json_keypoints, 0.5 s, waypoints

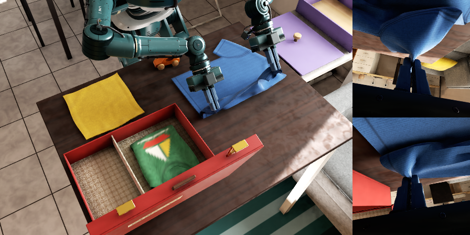R 564 -110 57, 71 -4 -70, 6 100 -1, 3. L 574 138 112, 71 -3 -70, 5 100 0, 5. Base. Camera 1060 -591 924, -49 32 -81, 55 83 0
{"right": {"points": [479.1, -104.9, 141.7, 563.4, -121.8, 57.2, 564.8, -98.5, 57.1]}, "left": {"points": [488.4, 142.2, 196.8, 574.3, 150.4, 112.5, 573.0, 125.7, 112.4]}, "base": [0.0, 0.0, 0.000]}

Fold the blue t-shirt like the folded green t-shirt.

{"right": {"points": [465.3, -105.0, 132.9, 549.6, -120.4, 48.4, 550.8, -100.4, 48.3]}, "left": {"points": [452.0, 144.2, 163.5, 537.6, 153.5, 78.9, 536.3, 126.8, 78.9]}, "base": [-0.1, 0.0, 0.000]}
